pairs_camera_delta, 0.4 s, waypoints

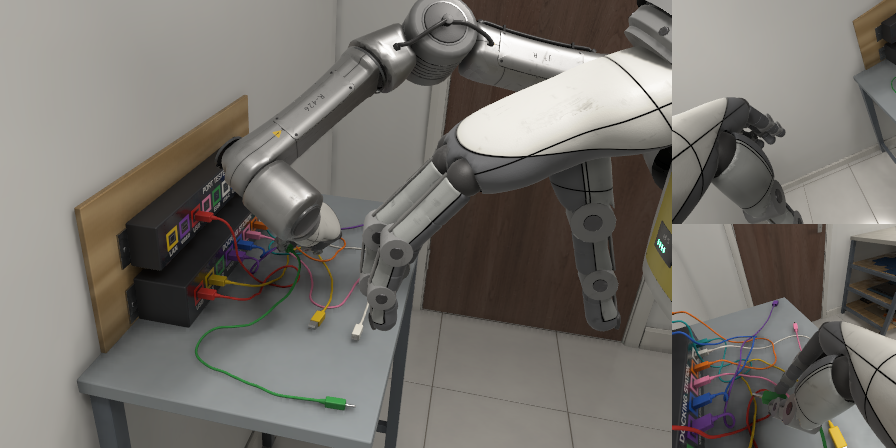R -74 31 958, -44 46 77, 80 -19 57, 0, tips 16 38 134, 17 60 135, 7 48 68, -11 47 60. L 91 40 342, -3 89 46, 100 7 -6, 104, tips 9 10 133, 25 -112 135, 6 -113 135, -11 -113 131. Base. Camera 585, 4 -89 -46

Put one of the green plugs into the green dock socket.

R: position x=-44 y=+26 z=+26 rotation rx=+1.8 ry=-21.5 rz=-15.5 thumb thumb_x=+3 thumb_y=+26 thumb_z=-11 index index_x=+5 index_y=-25 index_z=-12 middle middle_x=+0 middle_y=+0 middle_z=+0 ring ring_x=+0 ring_y=+0 ring_z=+0 | L: position x=+0 y=+0 z=+0 | base forward=+0 left=+0 turn_left=+0.0
